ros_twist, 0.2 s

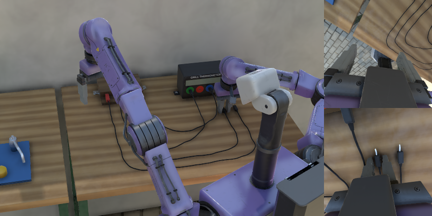R 520 -309 16, 16 -7 -98, -40 -92 0, 22. L 542 224 284, 0 0 -100, 0 -100 0, 94. Base. Camera -641 915 1227, 63 -50 -59, -61 -79 3

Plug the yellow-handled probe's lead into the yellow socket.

right_twist: {linear: {x: 0.002, y: -0.001, z: 0.000}, angular: {x: 0.00, y: 0.00, z: -0.04}}
right_gripper: {position: 0.000}
left_twist: {linear: {x: 0.000, y: 0.000, z: 0.000}, angular: {x: 0.00, y: 0.00, z: 0.00}}
left_gripper: {position: 0.094}
cmd_vel: {linear: {x: 0.000, y: 0.000}, angular: {z: 0.00}}
